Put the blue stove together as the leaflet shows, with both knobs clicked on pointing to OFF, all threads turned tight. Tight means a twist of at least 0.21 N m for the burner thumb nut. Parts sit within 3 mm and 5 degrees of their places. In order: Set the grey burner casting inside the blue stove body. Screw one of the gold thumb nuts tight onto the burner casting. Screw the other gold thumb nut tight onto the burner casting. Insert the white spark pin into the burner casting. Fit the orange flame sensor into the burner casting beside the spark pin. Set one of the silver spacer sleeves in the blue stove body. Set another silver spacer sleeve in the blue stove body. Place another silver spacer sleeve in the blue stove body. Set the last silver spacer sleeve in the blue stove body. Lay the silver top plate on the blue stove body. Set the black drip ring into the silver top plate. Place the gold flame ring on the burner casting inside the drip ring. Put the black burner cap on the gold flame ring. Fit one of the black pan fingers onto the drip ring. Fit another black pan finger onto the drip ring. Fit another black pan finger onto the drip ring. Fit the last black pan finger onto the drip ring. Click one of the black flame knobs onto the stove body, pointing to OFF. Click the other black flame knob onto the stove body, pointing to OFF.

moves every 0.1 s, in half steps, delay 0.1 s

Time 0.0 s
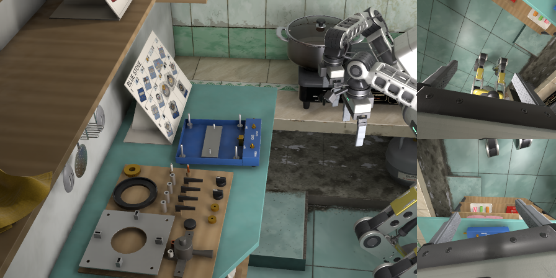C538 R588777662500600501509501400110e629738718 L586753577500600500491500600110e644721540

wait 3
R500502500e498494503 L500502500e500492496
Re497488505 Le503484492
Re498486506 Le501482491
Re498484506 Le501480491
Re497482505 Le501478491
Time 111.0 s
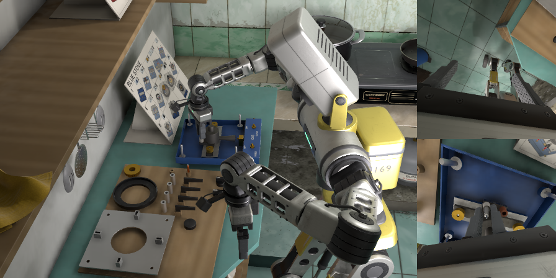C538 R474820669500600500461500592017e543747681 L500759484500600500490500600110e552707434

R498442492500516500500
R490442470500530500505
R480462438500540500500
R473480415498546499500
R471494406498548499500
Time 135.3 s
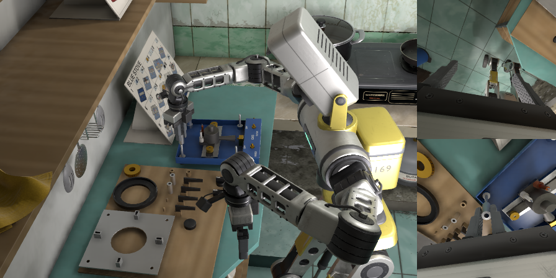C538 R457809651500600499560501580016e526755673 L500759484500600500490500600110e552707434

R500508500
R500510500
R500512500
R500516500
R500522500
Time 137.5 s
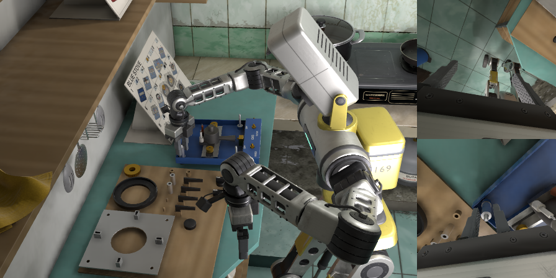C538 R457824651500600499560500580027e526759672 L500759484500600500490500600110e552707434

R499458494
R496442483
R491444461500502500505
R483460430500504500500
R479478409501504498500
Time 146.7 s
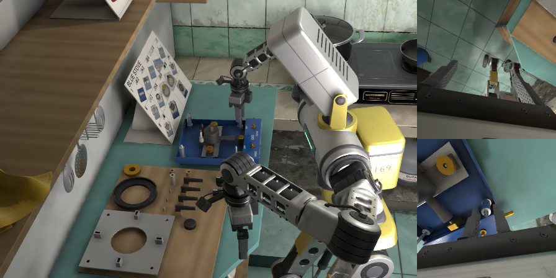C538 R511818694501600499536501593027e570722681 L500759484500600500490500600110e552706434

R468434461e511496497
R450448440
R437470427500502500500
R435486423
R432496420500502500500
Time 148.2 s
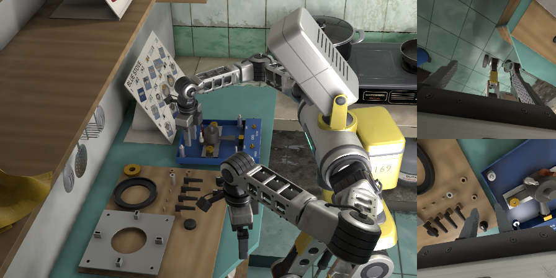C538 R464805638501600500541500591032e527755673 L500759484500600500490500600110e552706434

R439528428500502500500
R452544444
R469556464499502502500
R486554482
R496538495
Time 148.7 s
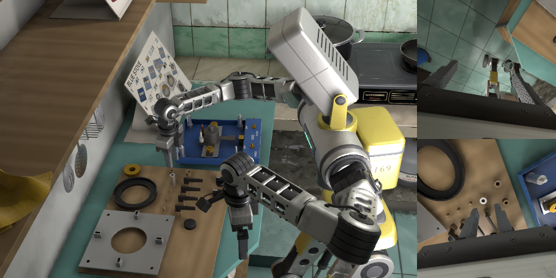C538 R450814622501600500543500590032e511763659 L500759484500600500490500600110e552706434

R500520500
hold
hold
hold
R500514500
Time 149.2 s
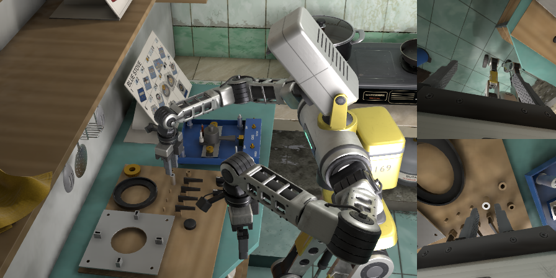C538 R449819621500600500543500590032e511765658 L500759484500600500490500600110e552706434

R499528497
R499538497
R500538500
R500530500
R500518500
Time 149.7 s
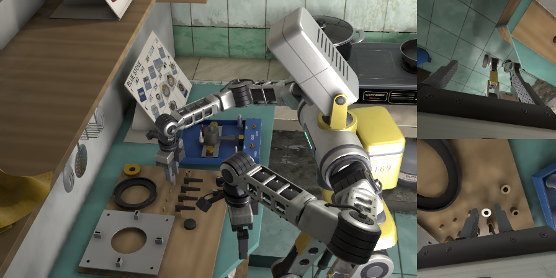C538 R449827621500600500543500590032e512768657 L500759484500600500490500600110e552706434

R500508500
R500502500
hold
R500500500502500501480
hold
hold
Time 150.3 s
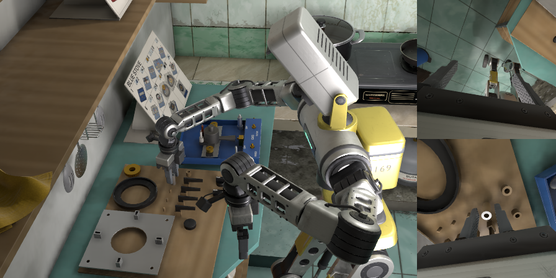C538 R449829621500600500543500590032e512768657 L500759484500600500490500600110e552706434

hold
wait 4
R500500500500500500494
hold
hold
R500484500
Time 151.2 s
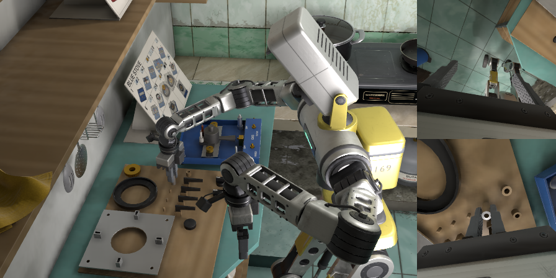C538 R449829621500600500543500590016e512768657 L500759484500600500490500600110e552706434

R500466500
R504446500
R511434505
R531428515498498499500
R552432523
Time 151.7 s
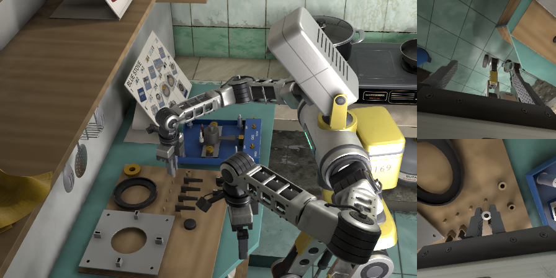C538 R451816622500600500543500590016e514763661 L500759484500600500490500600110e552706434

R571446530500498500500
R584466536501498498500
R590482538501496498500
R591492539
R593498540499498497500
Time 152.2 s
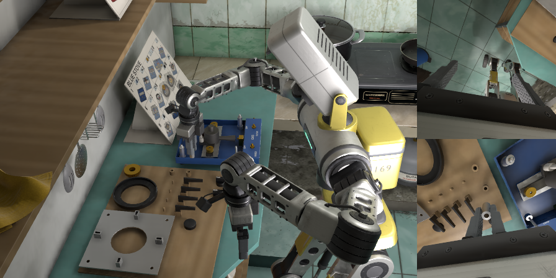C538 R469806630499600501541500591016e527756673 L500759484500600500490500600110e552706434

R590500540498498499500
R589500539500496500500
R589500539
R580502534499496497500
R567502528
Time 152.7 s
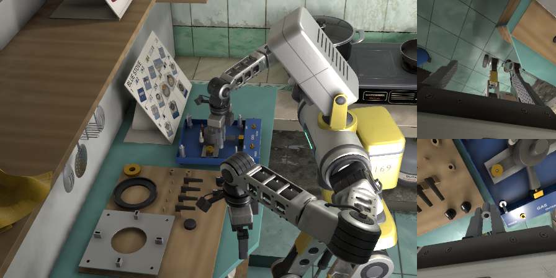C538 R497805641499600501538500592016e555733683 L500759484500600500490500600110e552706434

R547508523500498500500
R529512514e530480498
R513510506e510498499
hold
hold
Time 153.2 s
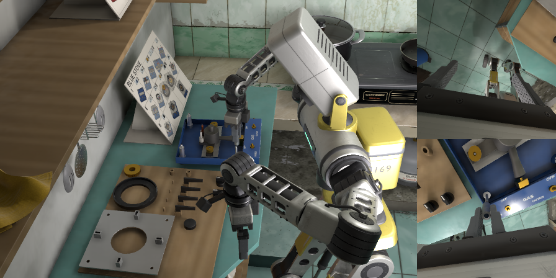C538 R506807645500600500537500593016e562727682 L500759484500600500490500600110e552706434

R500500500
hold
R499506502
R496512502
R496514502
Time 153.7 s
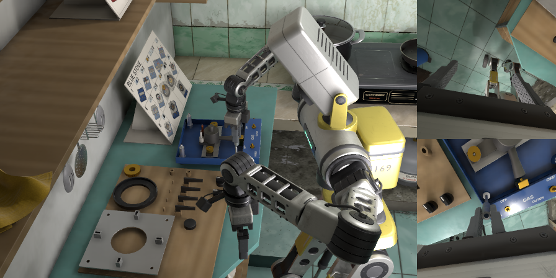C538 R506808646500600500537500593016e562727682 L500759484500600500490500600110e552706434

R499510502
R500508500
R500508500
R500512500
R500516500
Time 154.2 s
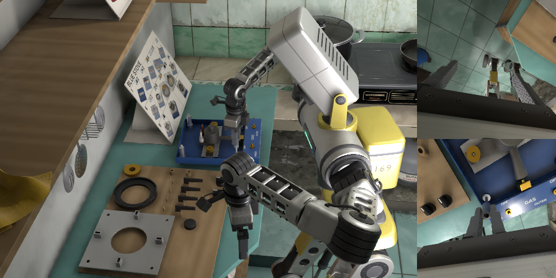C538 R505811646500600500537500593016e561728683 L500759484500600500490500600110e552706434

R500522500
R500528500
R500530500
R499530502
R500530500
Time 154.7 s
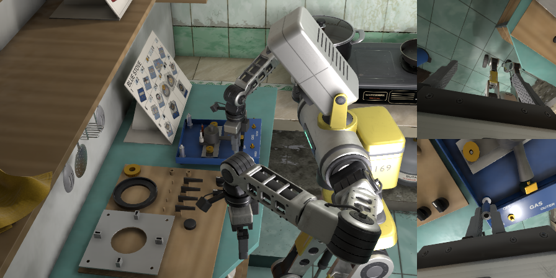C538 R505818646500600500537500593016e558730683 L500759484500600500490500600110e552706434

R500526500
R500518500
R500512500
R500506500
hold
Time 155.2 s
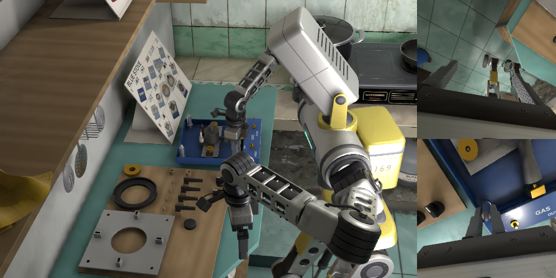C538 R505824646500600500537500593016e556733683 L500759484500600500490500600110e552706434

hold
R500500500500500500511
hold
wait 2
R500492500
R500476500
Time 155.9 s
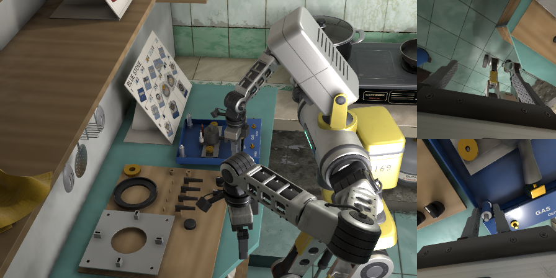C538 R505824646500600500537500593027e556733683 L500759484500600500490500600110e552706434

R498454496500504500500
R495436490500510500500
R482432472500518500540
R465442447500526500540
R449460428498528499540
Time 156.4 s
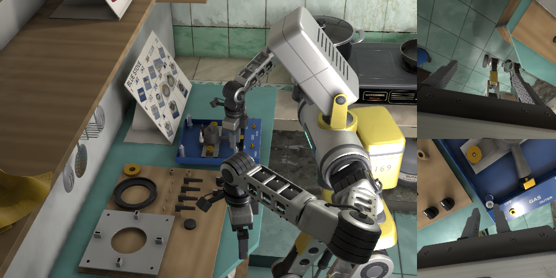C538 R504811643500600501544500590029e558730683 L500759484500600500490500600110e552706434

R442478419498530499517
R443490414500530500500
R441498413500530500500
R441500413500530500500
R441502413500530500500
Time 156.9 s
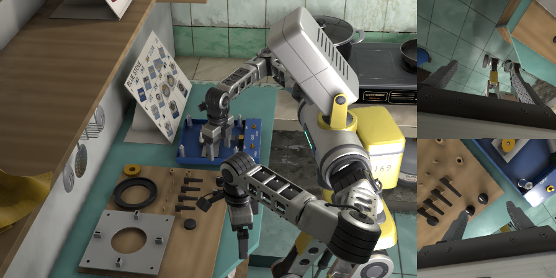C538 R489804621500600500567500575078e534753677 L500759484500600500490500600110e552706434

R441502413500530500500
R441500413500530500500
R441500413499530502500e424512426
R441500413499530502500e429492429
R443500414499530502500
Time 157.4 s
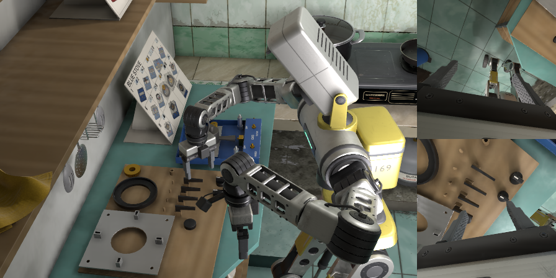C538 R472805598501600501585499553078e510764657 L500759484500600500490500600110e552706434

R443500414499530502500
R443502414500528500500
R441500413500528500500
R441502413499530502500
R440504415499530502500
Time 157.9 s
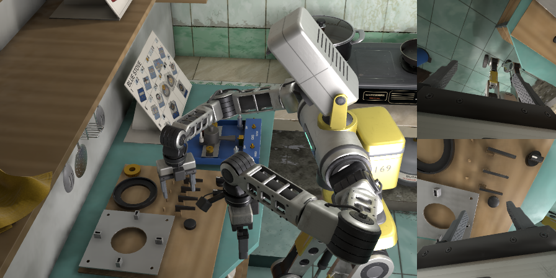C538 R456804574501600501596499527078e495764633 L500759484500600500490500600110e552706434

R442512416499530502500
R444526420499530502500
R453542432499530502500
R468558454499528502500
R482560477499526502500
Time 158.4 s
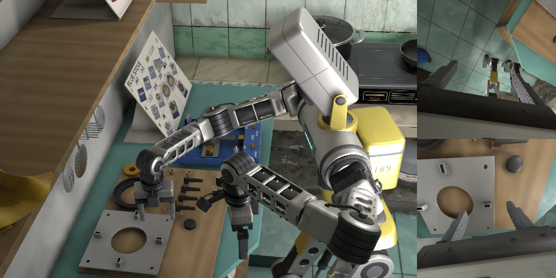C538 R441811551501600501600499495078e490761601 L500759484500600500490500600110e552706434

R493550493497522501500
R498532499497514501500e508522495
hold
R499504502
hold
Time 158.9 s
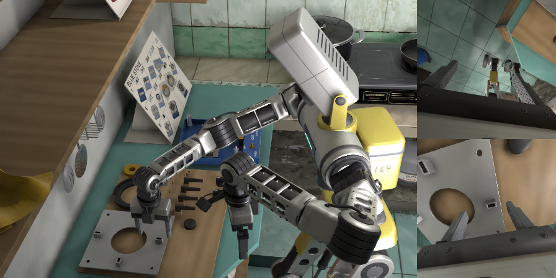C538 R439820549500600500598500482078e492765599 L500759484500600500490500600110e552707434

hold
hold
R503516499
R503534499
R500546500500498500500
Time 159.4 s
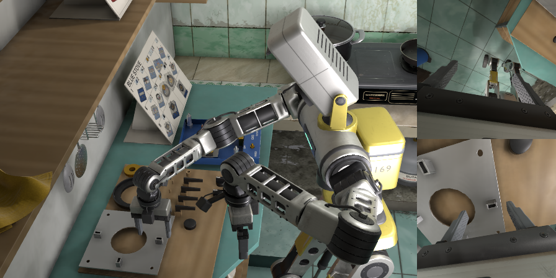C538 R439823549500600500598500482078e492766598 L500759484500600500490500600110e552707434

R500548500
R500538500
R500524500
R500512500
hold
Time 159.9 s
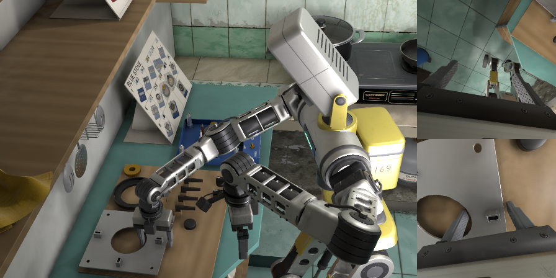C538 R439832549500600500599500483078e494769596 L500759484500600500490500600110e552707434

hold
R500498500500500500479
hold
hold
hold
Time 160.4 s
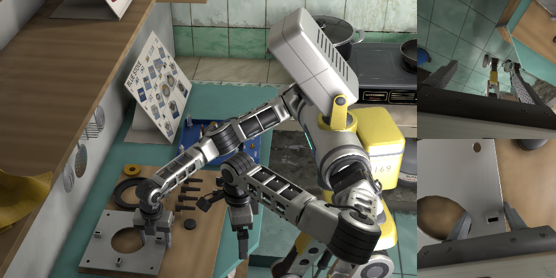C538 R439833549500600500599500483064e494769596 L500759484500600500490500600110e552707434

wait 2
R500482500500500500490
R500462500
R501436506
R507418516
R519420541
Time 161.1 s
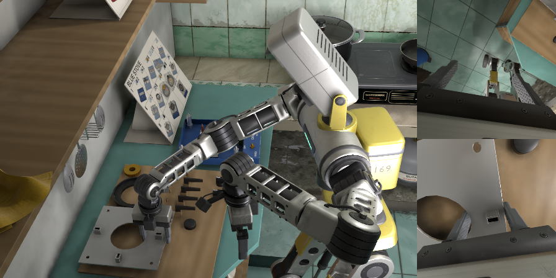C538 R440823550501600500598498483064e492766602 L500759484500600500490500600110e552707434

R533432563501498503500
R544452584
R550470590
R550484593
R552492594502498501500
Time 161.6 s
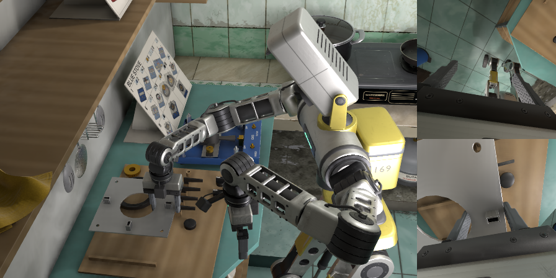C538 R449811567501600500599499484064e493767623 L500759484500600500490500600110e552707434

R551496596
R552498594
R552496594499498502500
R552496594
R551496596
